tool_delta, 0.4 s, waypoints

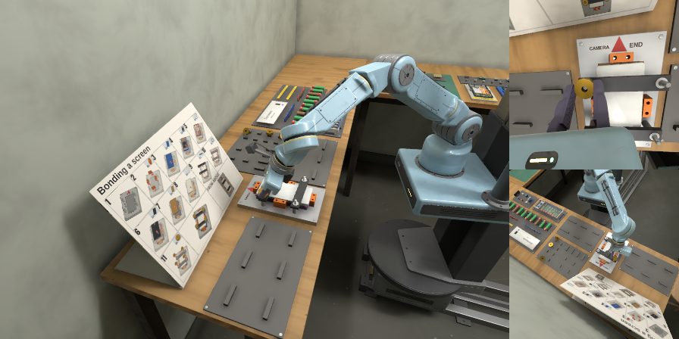R 13 550 649, -45 89 10, 23 0 97, 27. Base. Camera 619, -2 60 80, 100 3 0

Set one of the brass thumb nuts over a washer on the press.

R499501501500500500511
